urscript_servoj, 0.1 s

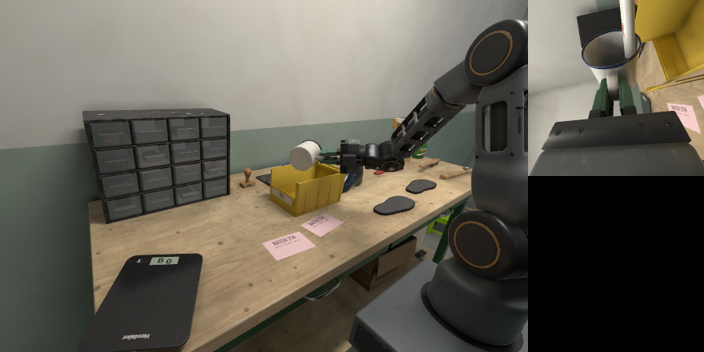R joints 27 13 130 106 68 124, 508 -41 1097, 79 59 -15, -11 -11 -99, 13. Torso joints 512. Camera 21 543 1317, 75 -55 -38, -57 -82 5
servoj([0.4714, 0.2242, 2.2748, 1.8546, 1.1787, 2.1678])
rq_move(220)
set_torso([0.512])

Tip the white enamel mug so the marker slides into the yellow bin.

servoj([0.4657, 0.2118, 2.2933, 1.8849, 1.1181, 2.3190])
rq_move(252)
